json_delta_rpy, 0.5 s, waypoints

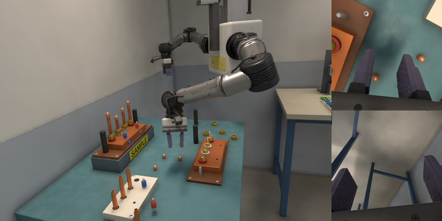R 308 -399 278, 0 0 -100, 0 -100 0, 94. L 447 441 122, 7 31 -95, 97 -25 -1, 34. Base. Camera 605 1237 519, -15 -94 -30, -98 18 -8

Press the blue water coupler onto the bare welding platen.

{"right": {"position": {"x": 0.1, "y": 0.0, "z": 0.0}}, "left": {"position": {"x": 102.5, "y": 67.4, "z": -6.8}, "rotation": {"roll": 1.0, "pitch": -0.6, "yaw": -40.7}}, "base": {"forward": -0.1, "left": 0.1, "turn_left": 0.0}}
